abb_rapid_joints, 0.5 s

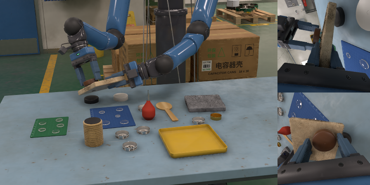R joints 24 15 102 26 -102 -168, 556 -325 904, 36 30 -88, -38 -82 -43, 69. L joints -29 29 55 75 -53 -19, 562 -248 894, 13 -95 -28, 36 31 -88, 23. Torso joints 667. Base. Camera 2040 -29 1372, -94 -7 -33, -6 100 -3
T_ROB_R: MoveAbsJ [24.1,15.4,101.6,25.7,-102.3,-167.9], vmax, fine, tool0;
T_ROB_R: g_MoveTo 68.7;
T_ROB_L: MoveAbsJ [-29.0,28.5,55.0,74.7,-52.8,-19.5], vmax, fine, tool0;
T_ROB_L: g_MoveTo 23.1;
Set_torso [666.6];
Set_base [0.0,0.0,0.0];

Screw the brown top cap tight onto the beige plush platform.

T_ROB_R: MoveAbsJ [24.1,15.4,101.5,25.7,-102.4,-167.4], vmax, fine, tool0;
T_ROB_R: g_MoveTo 49.3;
T_ROB_L: MoveAbsJ [-29.0,28.4,55.1,75.1,-52.8,-19.7], vmax, fine, tool0;
T_ROB_L: g_MoveTo 0.0;
Set_base [0.1,0.0,0.0];
